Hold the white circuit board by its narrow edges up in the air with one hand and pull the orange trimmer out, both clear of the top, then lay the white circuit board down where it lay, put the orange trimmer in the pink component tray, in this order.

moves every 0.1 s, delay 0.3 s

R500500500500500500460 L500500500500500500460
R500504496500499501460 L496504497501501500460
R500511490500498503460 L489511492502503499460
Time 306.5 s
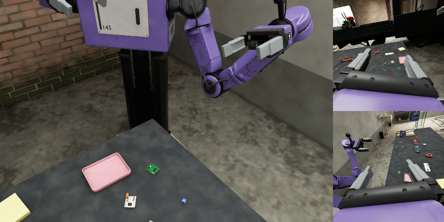C539 R452551416573529439436499423094e339537492 L543569388421507439444533576094e547632453

R500522480500496505460 L478521484504505498486
R500532471501494507500 L469530476506507496500
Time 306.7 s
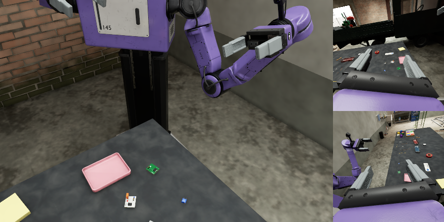C539 R452551416573529439436499423076e339537492 L543569388421507439444533576073e547632453

R500539465501493508500 L463536472507509496500
R500542463501493509500 L460539470507510495500
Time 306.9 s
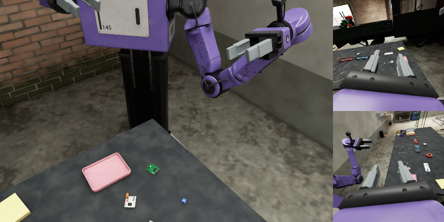C539 R452553414574530440437498422037e340537491 L541571386420508441446532578044e546632453

R500542463501493509500 L459539470507510496500
R500542464501493509500 L459539471508509495500
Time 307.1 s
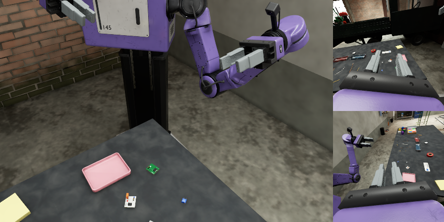C539 R453559409575534443440496420021e341537487 L536576382417512445450531581044e545633453

R499542464501492509500 L460539471508509495500e477498484
R499542463500492509500 L461540470508509495500e457495474
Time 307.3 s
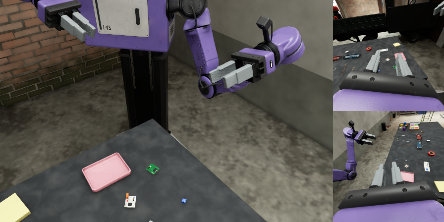C539 R453566402575538446444493417021e342538481 L529583376414517451456528586044e544633454

R499542463500492509500 L460539470507510496500e443491469
R499542463500493509500 L458538470507510496500e445486470
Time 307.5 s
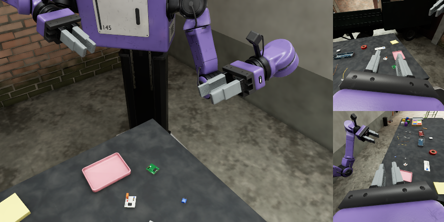C539 R453573396575543450448490415021e344541475 L522590371412521457462525589044e542633453

R499542463500493510500 L458538471508510495500e454483474
R499541463500493510500 L460538471508509495500e464481476
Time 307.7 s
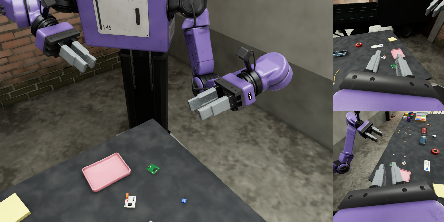C539 R453581390575547454453488412021e346546469 L515597366411525463468522592044e537632449

R499542463501493510500 L461538471508509495500e472479477
R499542463501493509500 L461539471507509495500e479477477
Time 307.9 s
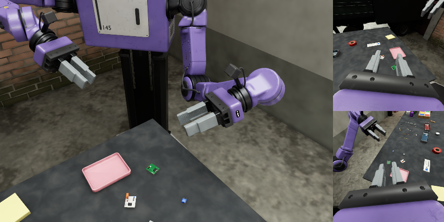C539 R453588383575551457458486410021e348550463 L508604360409528470474518595044e527630443

R499542463501493509500 L461539471507509494500e485475476
R499541463500493509500 L462539470507509494500e487469473
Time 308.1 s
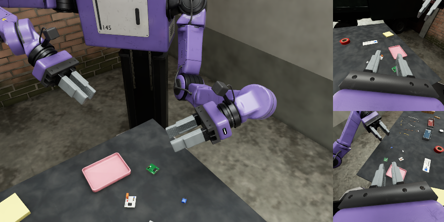C539 R453595376573556461463483409021e352554457 L501610355408532477480514597044e520627438

R499537466500493509500 L466536473507508495500e488466472
R499532471500494508500 L471530477506506496500e489464474
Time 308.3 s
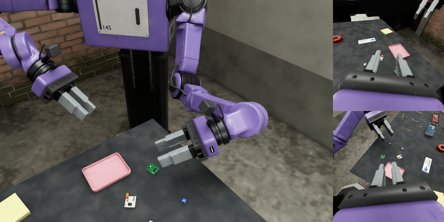C539 R453603370572560464468482407021e356558452 L494617350408535484487510599044e516623434

R499525477500496506500 L477523483504505497500e494467478
R499518483500497504500 L483517487503503497500e498471482
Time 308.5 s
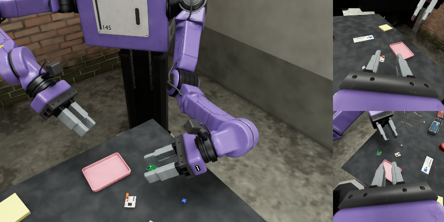C539 R453610364570564468474481405021e362562447 L488624345408538491493506600044e514618430

R499511490499498503500 L490511492502502498500e501480488
L496505495
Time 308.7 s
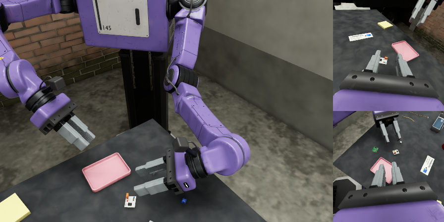C539 R453616358568567471478480404021e367566444 L482629341408540497498502600044e512612425

hold
hold
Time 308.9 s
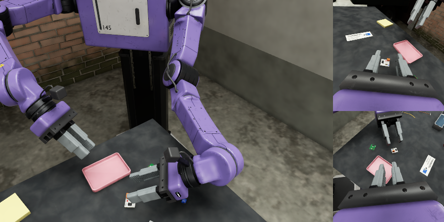C539 R453619356567569472480480404021e371568442 L479632339409541500500500600044e511606421

R500500500
hold
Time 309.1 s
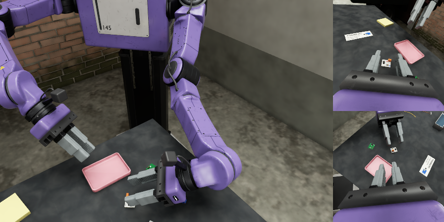C539 R453620355567569472481479404021e373569441 L479633338409542501501500600044e512603420

L500504500
L499509500
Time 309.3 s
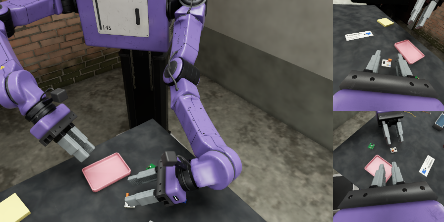C539 R453620355567569472481479404021e373569441 L479632338409542501500500600044e512603420

L499515500500501499500
L498516500e502495497
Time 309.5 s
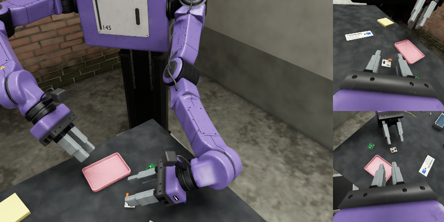C539 R453620355567569472481479404021e373569441 L479632338409542500500500600044e512603420

L498516500e502495497
L497513500
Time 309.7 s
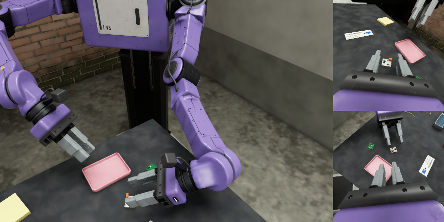C539 R453620355567569472481479404021e373569441 L479634338409542500500500600044e512604420

L497511501
L498508500
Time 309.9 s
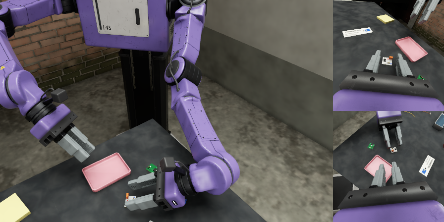C539 R453620355567569472481479404021e373569441 L478637338409542501501500600044e513603419

L499505500
hold
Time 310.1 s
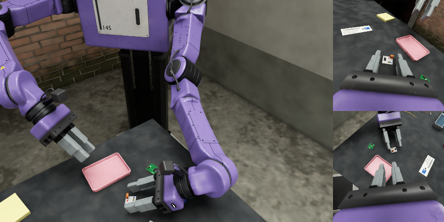C539 R453620355567569472481479404021e373569441 L478640338409542501501500600044e513602419

hold
L500502500500500500460
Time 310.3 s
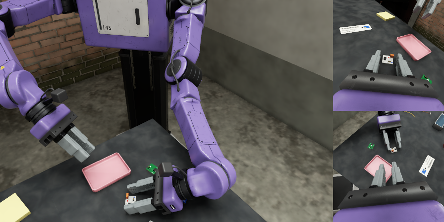C539 R453620355567569472481479404021e373569441 L477641338410543501501500600043e513602419

L500502500500500500460
L500502500500500500460
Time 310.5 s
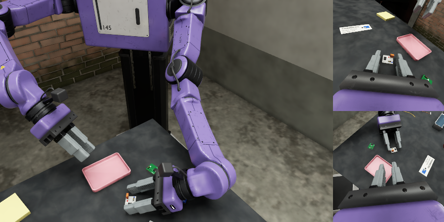C539 R453620355567569472481479404021e373569441 L477641338409542501501500600044e514602419

L499502500500500500490
L499501500500500500490
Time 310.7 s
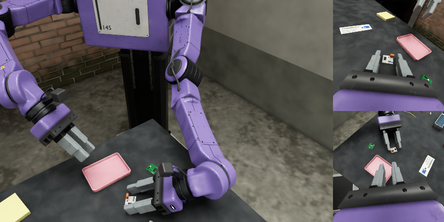C539 R453620355567569472481479404021e373569441 L477641338409542501501500600031e514602419

R501499498 L499495500500500500490
R503498495 L499485500
R505496492 L496474503497502497500
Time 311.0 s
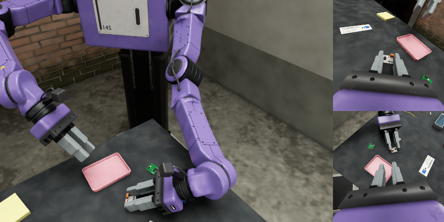C539 R453620355567569472481479404021e373569441 L477641338409542501501500600029e514602419

R508495489 L490468508493504493500
R510497488 L483468512489507489500
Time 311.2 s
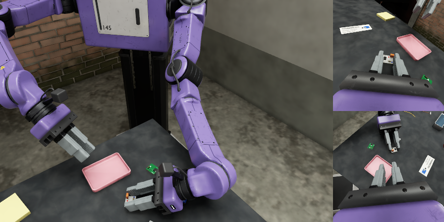C539 R453620355567569472481479404021e373569441 L477640338409542501501500600029e514602419

R512502488 L479471514488509488500
R512507491500501500500 L479476513488509488500
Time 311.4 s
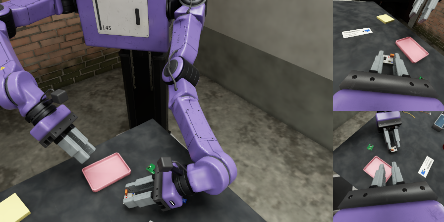C539 R454619353567569472481479404021e374569440 L477636338410544501502502600029e511602419

R511508493 L482480511489508490500
R508507496 L486485509492506492500
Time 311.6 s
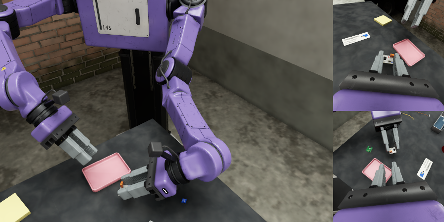C539 R456618351567569472481479404021e377569439 L474630340414551501506508599029e506604421

R505505497 L491488507494505494500
R504504498 L494492504496503496500
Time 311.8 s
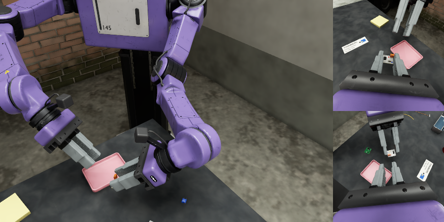C539 R458620349567569472481479404021e381570438 L470626342418557502512515598029e502605423

L497496502
hold
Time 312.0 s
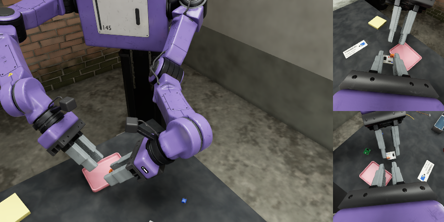C539 R460621349567569472481479404021e383571437 L468623344421561502516519597029e500606424

hold
hold
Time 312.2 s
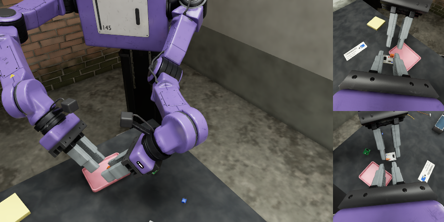C539 R460622348567569472481479404021e384572437 L467622344422563502519521596029e499606425

R503504499
R506508497501499499500
R509510496
R509509495
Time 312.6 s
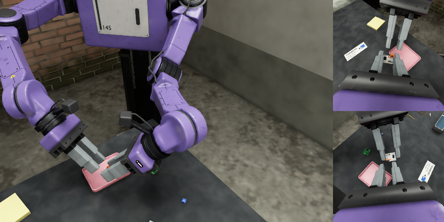C539 R461622348567569472481479404021e384572437 L467622345422563502519521596029e499606425

R507507497
R505504498
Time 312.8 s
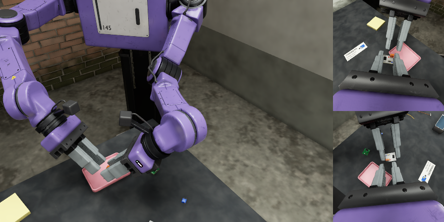C539 R461623348567569472481480404021e385573436 L467622345423563502519521596029e499606425

hold
hold
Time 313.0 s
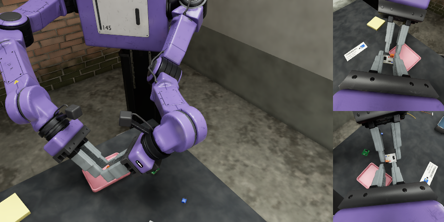C539 R463625347567569473481480404021e388574436 L467622344423563502519521596029e499606425

hold
R500501500500500500479
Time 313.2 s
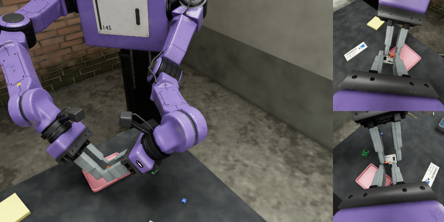C539 R464626347567569473481480404021e390575436 L467622344422563502519521596029e499606425

hold
hold
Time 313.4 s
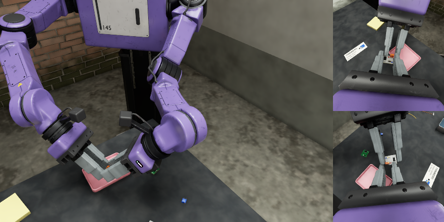C539 R464626347567569473481480404021e390575436 L467622345422563502519521596029e499606425

hold
hold
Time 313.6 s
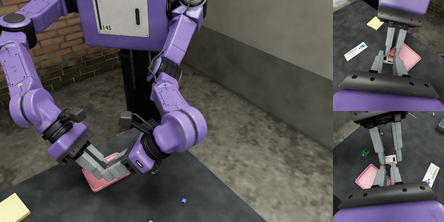C539 R464626346567569473481480404009e390575436 L467622345422563502519521596029e499606425

R499498501
R499497501
R499496501
R499495501
R498495502
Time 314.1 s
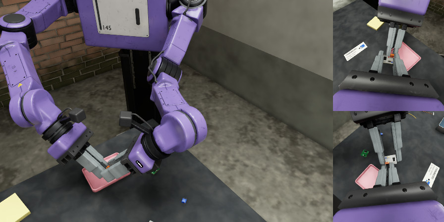C539 R464626346567569473481480404009e390575436 L467622345422563502519521596029e499606425

R497494502
hold
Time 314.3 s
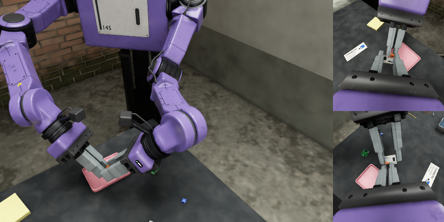C539 R464626347567569473481480404009e390575436 L467622345422563502519521596029e499606425

hold
hold
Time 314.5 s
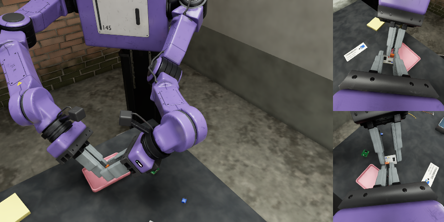C539 R464625347567569473481480404009e389574436 L467622345422563502519521596029e499606425

hold
R492494503 L502498500
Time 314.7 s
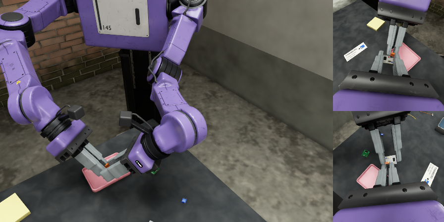C539 R464624347567569473481480404009e389574436 L467622345422563502519521596029e499606425

R485490507500501500500 L505498500501500501500
R484493511502503500500 L509504496504498504500
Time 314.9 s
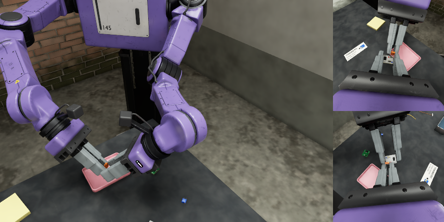C539 R463624347567569473481480404009e388574436 L467622345422563502519521596029e499606425

R490501515506506500500 L512512493507495507500
R496508517508508500500 L515520490511493511500
